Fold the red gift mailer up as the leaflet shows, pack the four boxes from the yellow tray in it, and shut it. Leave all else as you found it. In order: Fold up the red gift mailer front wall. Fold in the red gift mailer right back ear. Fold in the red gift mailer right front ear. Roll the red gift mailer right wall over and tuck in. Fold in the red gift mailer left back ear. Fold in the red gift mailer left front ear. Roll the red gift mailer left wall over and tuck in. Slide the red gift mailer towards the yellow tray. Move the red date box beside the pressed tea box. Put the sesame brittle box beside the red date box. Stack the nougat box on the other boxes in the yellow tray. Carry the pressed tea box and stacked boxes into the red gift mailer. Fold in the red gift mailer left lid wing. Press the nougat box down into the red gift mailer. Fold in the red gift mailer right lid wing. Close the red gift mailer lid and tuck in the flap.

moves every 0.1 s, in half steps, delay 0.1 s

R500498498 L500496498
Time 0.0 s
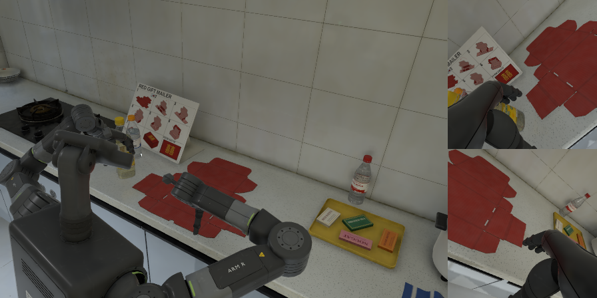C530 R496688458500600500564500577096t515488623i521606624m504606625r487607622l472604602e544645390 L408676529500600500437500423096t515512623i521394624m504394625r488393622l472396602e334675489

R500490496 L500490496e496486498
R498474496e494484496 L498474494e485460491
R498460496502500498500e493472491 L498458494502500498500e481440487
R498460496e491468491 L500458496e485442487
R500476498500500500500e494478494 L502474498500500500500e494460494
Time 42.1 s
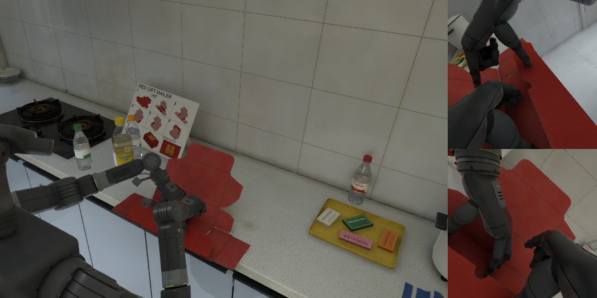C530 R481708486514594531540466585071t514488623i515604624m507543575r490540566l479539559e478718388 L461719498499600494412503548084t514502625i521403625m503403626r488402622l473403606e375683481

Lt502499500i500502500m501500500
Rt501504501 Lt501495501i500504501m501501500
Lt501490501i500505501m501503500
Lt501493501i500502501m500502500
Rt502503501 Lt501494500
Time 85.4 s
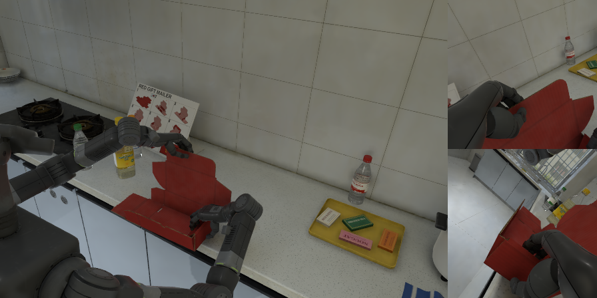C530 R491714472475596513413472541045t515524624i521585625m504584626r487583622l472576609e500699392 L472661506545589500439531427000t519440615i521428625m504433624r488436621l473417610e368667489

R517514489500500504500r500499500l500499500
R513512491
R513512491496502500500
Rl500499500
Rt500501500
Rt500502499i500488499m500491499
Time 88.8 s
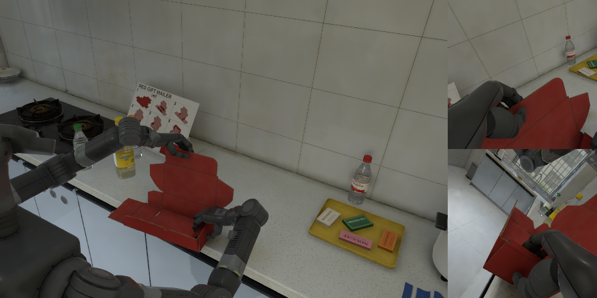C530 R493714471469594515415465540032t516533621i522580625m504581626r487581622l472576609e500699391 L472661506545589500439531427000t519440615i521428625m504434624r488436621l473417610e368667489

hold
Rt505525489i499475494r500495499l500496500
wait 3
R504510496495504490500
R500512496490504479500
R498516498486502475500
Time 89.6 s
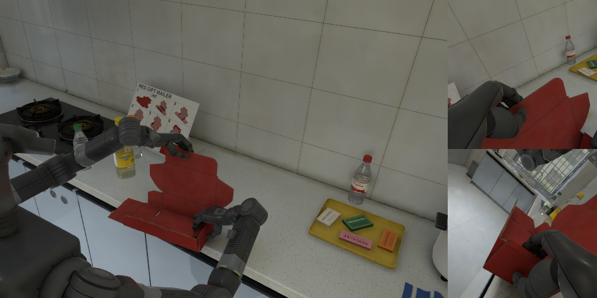C530 R493714471473595514414469540032t516533621i522579625m504580626r488580621l472575609e500699392 L472661506545589500439531427000t519440615i521428625m504434624r488436621l473417610e368667489

R498520498484502473500t506527488r500495500
R498524498482502471500t503527488i499475495m500485497r500495500
R498528498482504471500
R498534498480504468500r500495500l500501500 L500514502
R498538500478502466500
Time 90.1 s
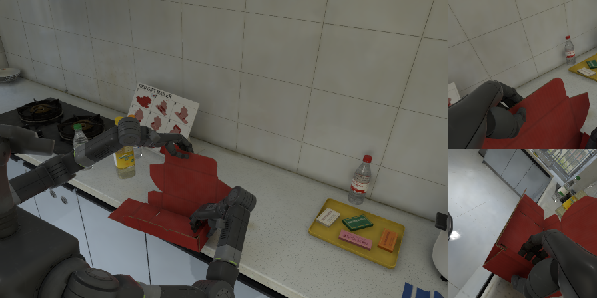C530 R491713472495600505410493543033t515528624i521575624m504577623r488575621l472572609e501695394 L472661506545589500439531427000t519440615i521428625m504434624r488436621l473417610e368667489

R500542500476502466500t504532486i499479496r500495500
R502546498478504466500
R506546496482504475500t503530488i499484497m500491500l500499500
Rt503526490i499487498m500494501
Rt502522493i499490500m500496502
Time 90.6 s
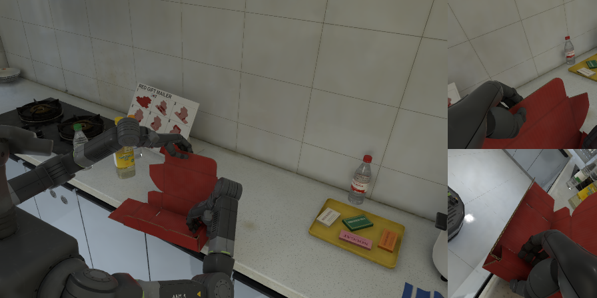C530 R490713472509600499410509543036t515522625i521572623m504574622r487572621l472573609e500693397 L472661505545589500439531427000t519440615i521428625m505434624r488436621l473417610e368667489

Rt502517495i500494500m500497502r500498500l500501500
Rt501512497i500496501m500499503r500499500
Rt500506499i500498501m500499503r500500501
Rt500503499i500499501m500499502r500500501
R515540493489502489500
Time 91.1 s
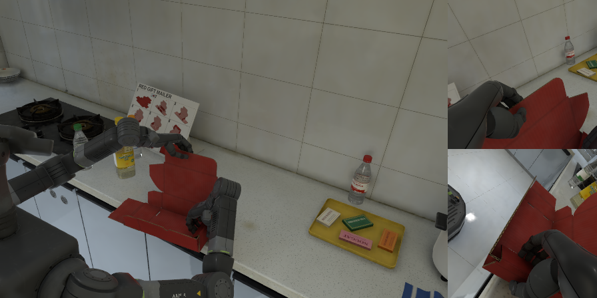C530 R490714473511599498410511543041t515520624i521575624m504578625r487575621l473573609e500693398 L472661505545589500439531427000t519440615i521428625m505434624r488436621l473417610e368667489

Rr500499500
hold
hold
R515536493492504495500
R513534493494504500500
R513530493496504502500
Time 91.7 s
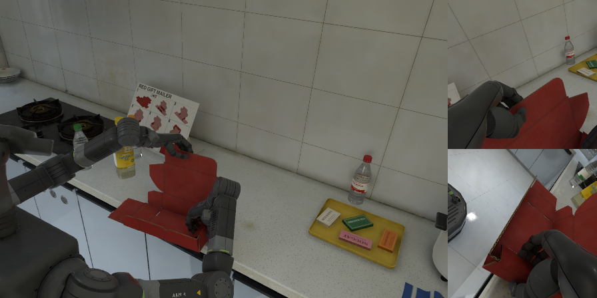C530 R489714473510600498410510543042t515520624i521575624m504578624r487575621l473573609e500694397 L472661505545589500439531427000t519440615i521428625m505434624r488436621l473417610e368667489

R511526493496504502500
R510522495498504504500r500499500
R508518495498504504500r500499500
R508516495
R506512496496502498500
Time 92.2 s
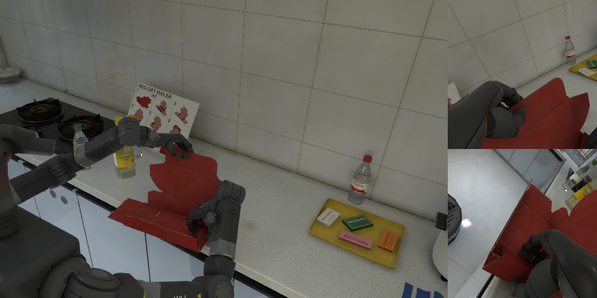C530 R490714472503600499410503544041t515520624i521576625m504578625r487577622l473573609e500695396 L472661506545589500439531427000t519440615i521428625m505434624r488436621l473417610e368667489

R506490496498502498500r500499500
R508466497498504500500e516478499
R508444495500504502500m500494499e526464496
R507436490504504506500t500504500i500496500l500499500e524466496
R509442483505504508500t500496501i500500501m500498500r500499500l500503500e523474486
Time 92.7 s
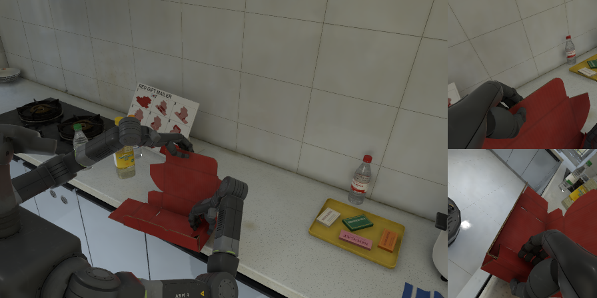C530 R491707472502600499411502546036t515523623i521573625m504576625r487576622l472573609e504689396 L472661506545589500439531427000t519440615i521428625m505434624r488436621l473417610e367667489

R514454477505504508500i500501500e526478476
R515474483t500496501l500503500e520484479
R509492493500502504500i500501500
hold
R498500500500500500500
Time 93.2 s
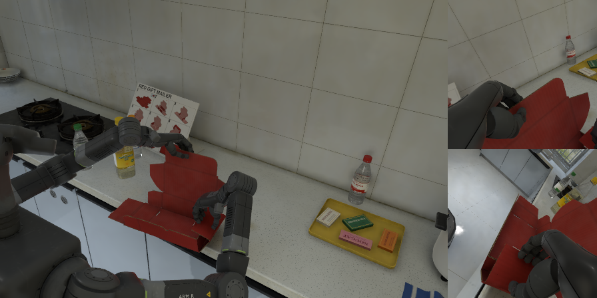C530 R494699468496600502413496548040t515519625i521574625m504574625r487575622l473576609e508686392 L472661506545589500439531427000t519440615i521428625m504434624r488436621l473417610e367667489

hold
R498500500
R500498500
R504502498
R508504499500500502500
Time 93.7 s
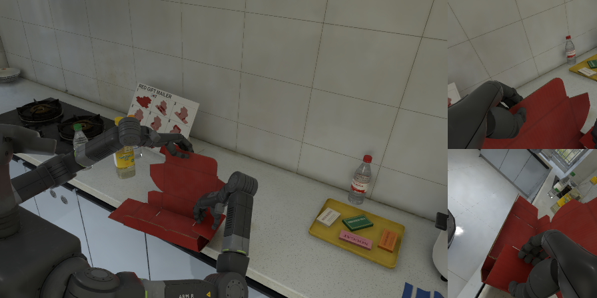C530 R495699468496600502412496548040t515519625i521574625m504574625r487575622l473577609e508686392 L472661506545589500439531427000t519440615i521428625m504434624r488436621l473417610e367667489

hold
hold
hold
R508502499502488498500
R518506497502478498500
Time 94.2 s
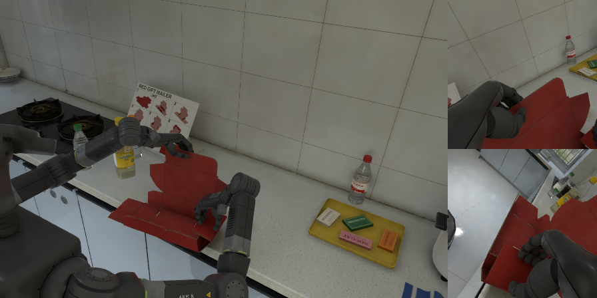C530 R496700468495600503411495545040t515519625i521574625m504574625r487575622l473577609e508686392 L472661506545589500439531427000t519440615i521428625m504434624r488436621l473417610e367667489

R514508499
R504510500498494500500
R500514500
R500518500
R498522500
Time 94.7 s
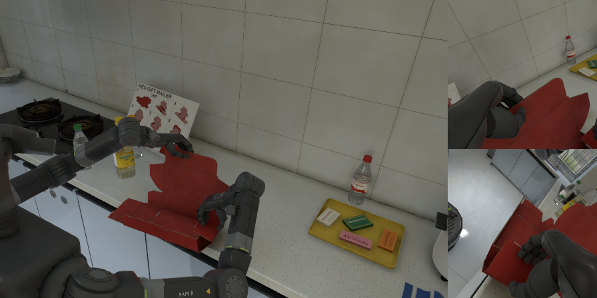C530 R498700468494600503408494539041t515519625i521576625m504574625r487575622l473577609e508684393 L472661506545589500439531427000t519440615i521428625m504434624r488436621l473417610e367667489

R498524500i500498500
R500524500498500496500
Ri500497500
hold
Ri499496501
hold
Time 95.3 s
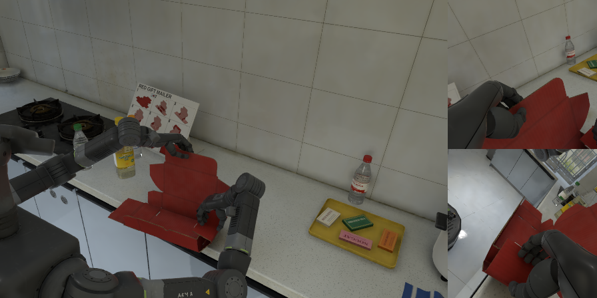C530 R498701468493600504408492538041t515519625i521576625m504574625r487575622l473577609e508685393 L472661506545589500439531427000t519440615i521428625m505434624r488436621l473417610e367667489

hold
R502516498
R502510498i500495500
R502504498i500495500
R500500498e508490495
R498504500e511488491
R498508500e509492491 L498512500
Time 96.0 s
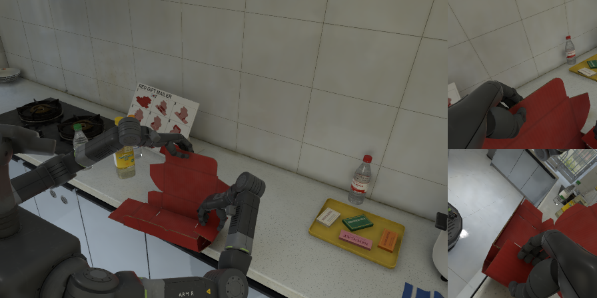C530 R498700468494600503408494538039t515519625i521573625m504574625r487575622l473577609e509684393 L472661506545589500439531427000t519440615i521427625m504434624r488436621l473417610e367667489

R498512498
R498514498i500501500
R498518500
R498522500i500502501
R498526498i500503501
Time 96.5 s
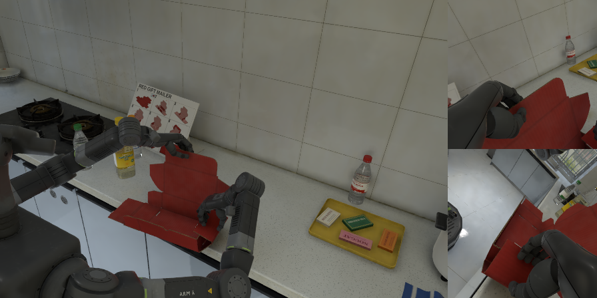C530 R498701468494600504408493538039t515519625i521571625m504574625r487575622l473577609e510683392 L472661506545589500439531427000t519440615i521428625m504434624r488436621l473417610e367667489

R500528498
Ri501504502
R500528498
Ri501504502 L500514502
hold
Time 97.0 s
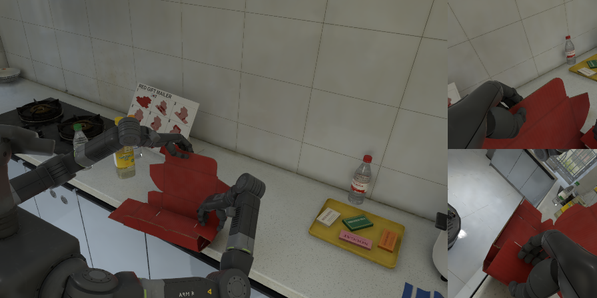C530 R498701468493600504408492538041t515519625i521575626m504574625r487575622l473577609e510683392 L472661506545589500439531427000t519440615i521428625m505434624r488436621l473417610e368667489

R500526498i500498500
Ri500493499
Ri500489499
Ri500487499
Rt500496500i500491499m500506501r500505500l500505500
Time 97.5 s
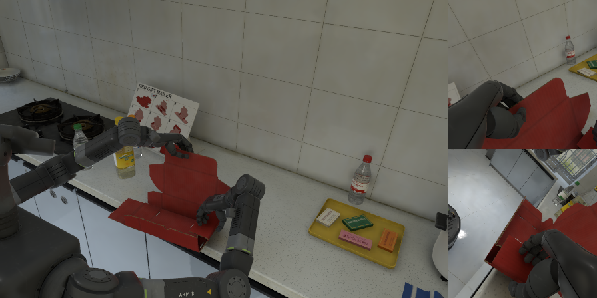C530 R498702468493600504408492539045t515519625i521584626m504574625r487575622l473577609e510684392 L472661506545589500439531427000t519440615i521427625m505434624r488436621l473417610e367667489

R504512498498500502500i500490499m501508501
R506506498503500510500i500490499m501508501l500504500
R506506498507500519500i500490499m500507501 L498514500
R504508498510500525500
R498510500514500529500i500498499 L496514496
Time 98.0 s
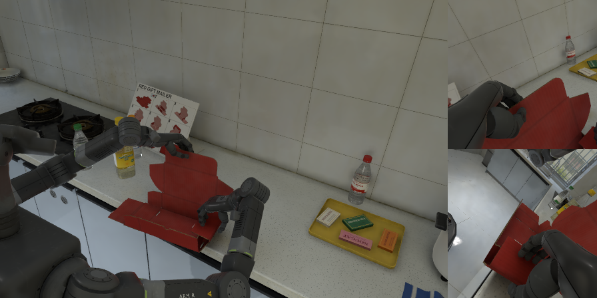C530 R499702468482598508410480538047t515515625i521574625m504581625r487580622l473582609e509686390 L472661506545589500439531427000t519440615i521427625m504434624r488436621l473417610e367667489

R494512502514502529500i500501500
R488512505508502523500i500503501m500498500 L496514496498500502500
R479510506505500512500i500504501m500497500 L496514496498498502500
R475508508503500508500i499504501 L496514496
R475508510503500508500i499504501 L496514494498498504500
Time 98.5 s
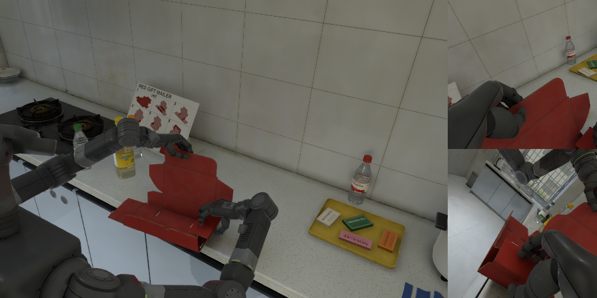C530 R496704469463591516416460536048t515515625i521575625m504581626r487580622l473582609e506691389 L472661505545589500440531426000t519440615i521428625m504434624r488436621l473417610e367667489

R477508510504500506500i500504500m500499499 L494514494498496504500
R479508508504500506500i500503500 L494514494
R479506506504500506500 L496514496498496502500
R479504506502500506500t500501499 L496514496
R486502505502500504500i500499500
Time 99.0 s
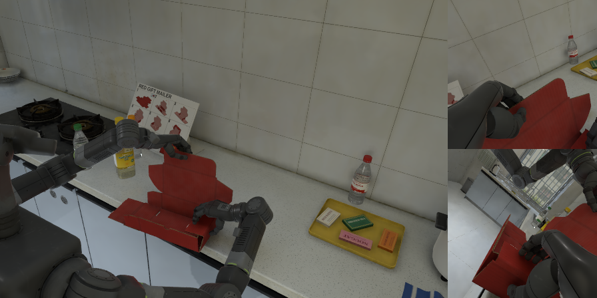C530 R491706472457588519419453534051t515513625i521580625m504580625r487580622l473582609e504695390 L471661504546589502442531424000t519440615i521428625m504434624r488436621l473417610e367668489

hold
R500494500504500506500
R502488498505500512500 L496514500498500504500
R502486498507500515500t501502500
R500486498507500515500
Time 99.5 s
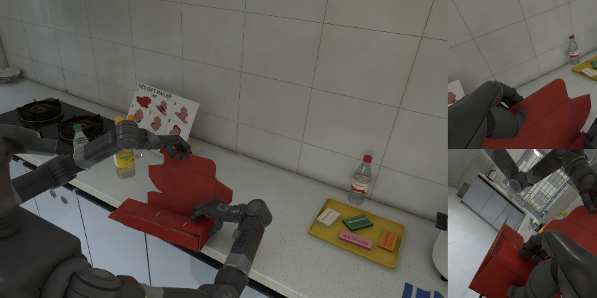C530 R490705472451584522422446533052t515513624i521579625m504580625r487580622l473582609e503696390 L471661503545589502443531424000t519440615i521428625m504434624r488436621l473417610e367668489

R500490498t500503500 L498514502
hold
Rt500504501
hold
hold
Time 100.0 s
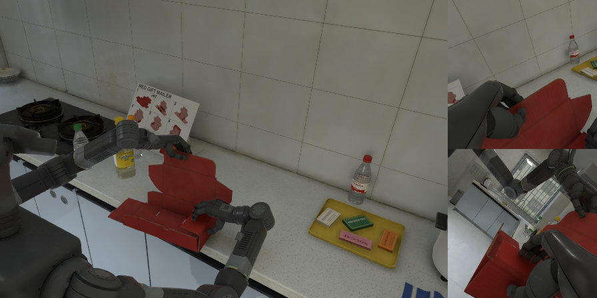C530 R491704472447581524425442531051t515513625i521579625m504580625r487580622l473582609e503696390 L471661503545589502443531424000t519440615i521428625m504434624r488436621l473417610e367668489

hold
R496498500
R494498500t499503499
hold
hold
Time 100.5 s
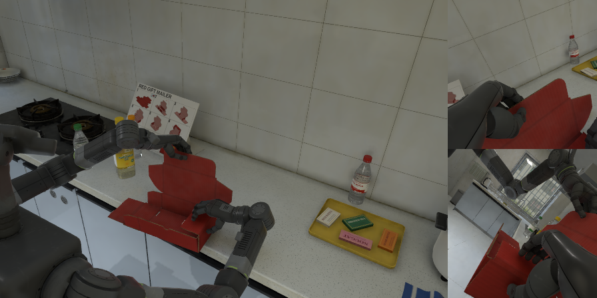C530 R490704472447581524425442531050t515514625i521579625m504580625r487580622l473582609e503696390 L471661503545589502443531424000t519440615i521428625m504434624r488436621l473417610e367668489

hold
R494506500494502494500
R490514499491502485500
R488518501490502479500t500502500
R490518503490500477500
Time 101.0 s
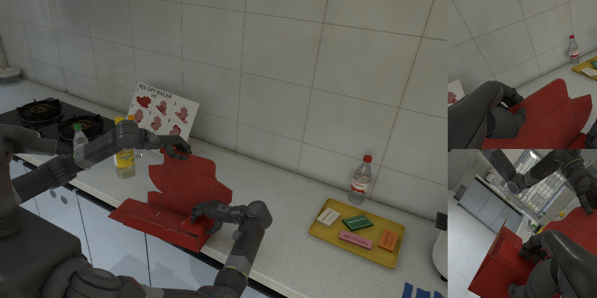C530 R489706472455587520421450535049t514516624i521579625m504580625r487580622l473582609e504696389 L471661503545589502443531424000t519440615i521428625m504434624r488436621l473417610e367668489

R490520503490500477500t501501500
R492518503490500477500t501500500
R494510502493500485500
Ri501500500
R498500500
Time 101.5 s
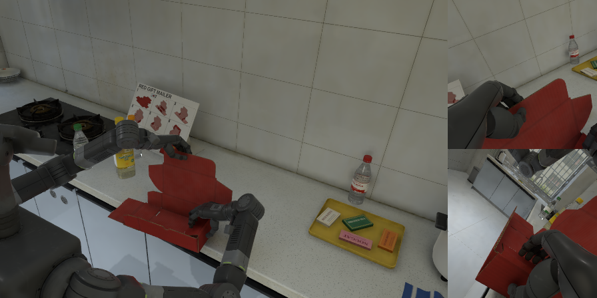C530 R489710472468594513414465538049t515515624i521579625m504580625r487580622l473582609e504694390 L471661503545589502443531424000t519440615i521428625m504434624r488436621l473417610e367668489

hold
R498500500500500498500m500498500r500497500l500497500
R500502500498500494500m500492500r500492500l500491500
R502506498497498490500m500489500r500488500l500489500
R502508498497498490500t500508499i499496499m500501500r500497500l500498500
R502508500495498490500i499496500r500502500
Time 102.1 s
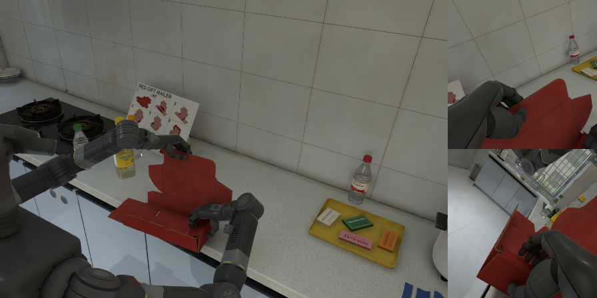C530 R489711472472595512412470538045t515515624i522579625m504572625r487571622l473572609e505694390 L471661503545589502443531424000t519440615i521428625m504434624r488436621l473417610e367668489

R502508500495498488500t500508500i499495500m500503500r500501500l500501500
R502508500495496488500t500506500i500496500m500499500
R502508498497496488500t500505500i500496500m500497500l500498500
R502508500497498490500t500506499i500495499m500496500r500498500l500497500
R500504500497500492500t500506499i500494499m500496500
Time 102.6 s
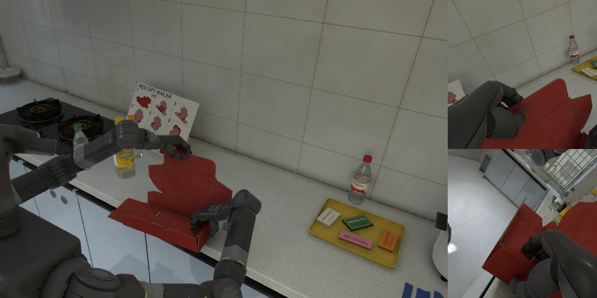C530 R491714471481598508409479536035t515524624i521574625m504575625r487572622l473574609e505692391 L471661503545589502443531424000t519440615i521428625m504434624r488436621l473417610e367668489

Rt500507499i500494500m500496500r500498500l500497500
Rt501507499i500494500
R498498500t501509498i500494499m500497499r500498500l500497500
Rt501511497i500493498m500496499l500497500
Rt501512497i500493498m500496499r500498499l500497500
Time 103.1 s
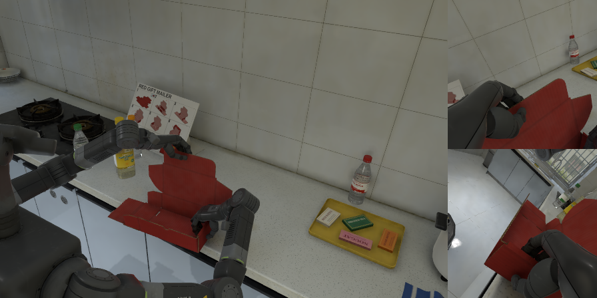C530 R491715471485599506409483537025t516529623i521568625m504570625r487569622l473570609e505692392 L471661503545589502443531424000t519440615i521428625m504434624r488436621l473417610e367668489

Rt501512497r500498499
Rt501512497i500494499m500498500l500498500
Rt501513496i499493499m500497500
Rt501513496l500498500
Rt500510497i500496499l500498500
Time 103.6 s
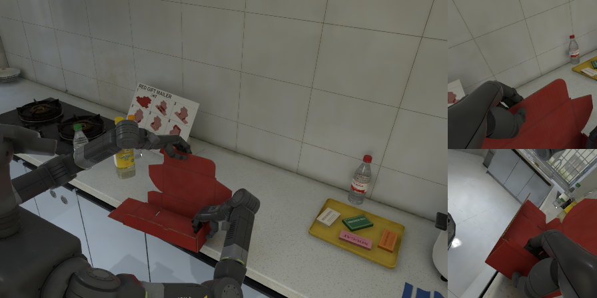C530 R492715471485599506409484537016t516534623i521563624m504565624r487567621l473566609e505692391 L471661503545589502443531424000t518440615i521428625m504433624r488436621l473417610e367668489

Rt499506499i500498500l500498500
Rt499505499i501500500r500501501
R498498502502498502500t501516494i500494498m500497499r500499500
R500500500502498504500t501521492i500491497
R502500498502500506500t501521492i499489497m500496499r500497499l499498500
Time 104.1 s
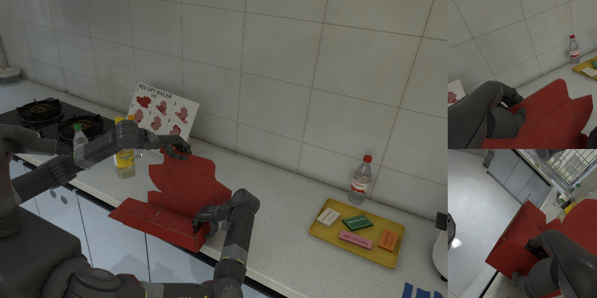C530 R492715471484598507408483536010t517536622i521561624m504562623r487567621l473564609e505692391 L471661503545589502443531424000t518440615i521428625m504433624r488436621l473417610e367668489

R502500498502500506500t501518492i499490497m500497499 Lt495483487i500520495m501513495
R504500498504498504500t501518493i499489497m500496500l500498500
R504500498504498504500t501518493i499487496m500495499r500499500l500498500
R506502496502498504500t501518492i499485495m500494498
R508504497502500504500t501520491i499483494m500492497r500499500
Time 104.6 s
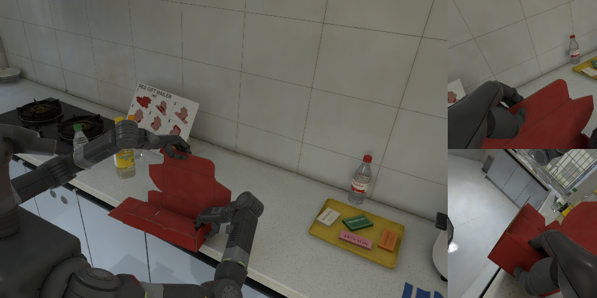C530 R493715470479597509409478535003t517542621i521561625m504561624r487564620l472562609e505692391 L471661503545589502443531424000t518440615i522428625m505433624r488436621l473417610e367668489

Ri500481493m501491497r500498500l501498499
Rt501521490i500480492m501490496l501497499
R508502497500500502500t501522489i499479492m501489496
R510500495502500506500t501523488i498479491r500498500l501498500
R510500495501500508500
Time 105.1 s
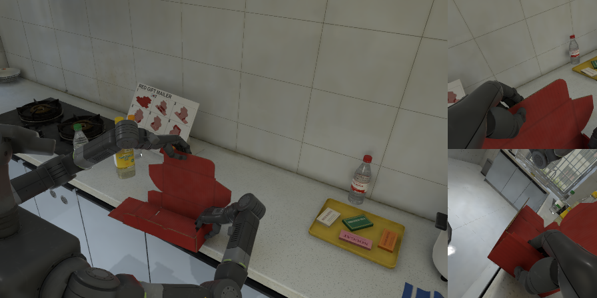C530 R493715470477597509409475534003t517543621i521561625m505561624r487562620l472562609e505692391 L471661503545589502443531424000t518440615i522428625m505433624r488436621l473417610e367668489

R510500495501502508500t502524487i500478490m500488494r501498500l501497499
R508498495502502506500t502525487i500477490r501497499l501496499
hold
Rt504527485i504476490m501487494
hold
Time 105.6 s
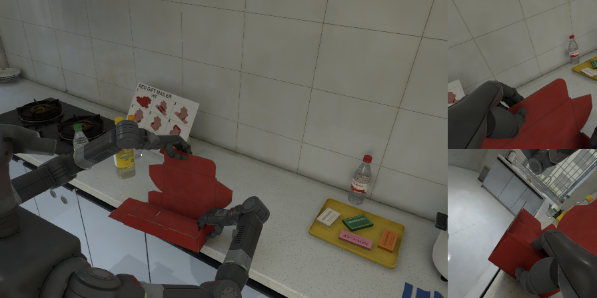C530 R494716470472595511411470533002t514543621i516560625m504560624r488561621l471563609e505693391 L471661503545589502443531424000t518440615i522428625m505433624r488436621l473417610e368668489

hold
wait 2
R502502498497502488500i504475489m501487493l503496499
R498504500492502477500
R496508500488504471500e508484501
R494512500488502469500i500477489r499498500e508486503
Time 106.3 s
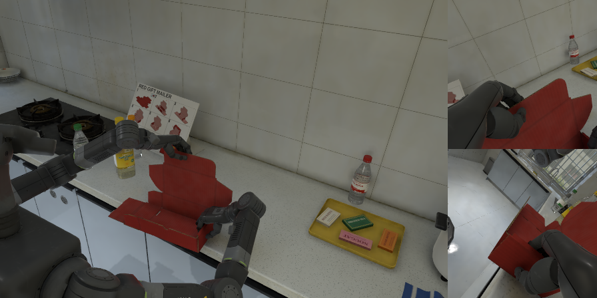C530 R494715471482598508408480534002t516542622i521560625m504560624r488561620l472561609e505692391 L471661503545589502443531424000t518440615i522428625m505433624r488436621l473417610e368668489

R492516499488502469500
R492520499486502469500
R492522501486502469500r501497499l499500500
R494526502486500471500t506533481i504481492m501492498l499500500
R496526502489500481500
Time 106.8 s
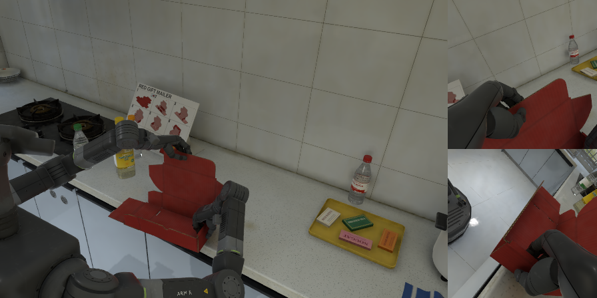C530 R493716471511599498407511535003t515539622i519557623m504557622r488558620l473559608e506687395 L471661503545589502443531424000t518440615i522428625m505433624r488436621l473417610e368668489

hold
R498524494496500498500
hold
Lt496483486m500512495r500501500
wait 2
R498522494498500504500t501519492i497491497m500497499 Li499521494r500498500
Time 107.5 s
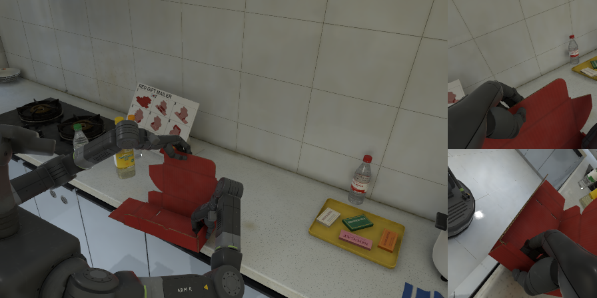C530 R493716472514599497408515536003t518539623i525556623m505556623r488557619l472559608e506686395 L471661503545589502443531424000t518440614i522428625m505433624r488437621l473417610e368668489

R496518494499500508500t500501500i500499500m500499500
R496514494499502510500t500499500i501501500m500501500r500501500l500501500 Lt496483487r500500499
R496510496501502510500t500499500i501502500m500502500r500502500l500502500 Lr500504499
R498498498503502508500t501499499i501502500m500503500r500503500l500503500
R496494500503502508500t501499499i500503500m500503500r500504500l500504500
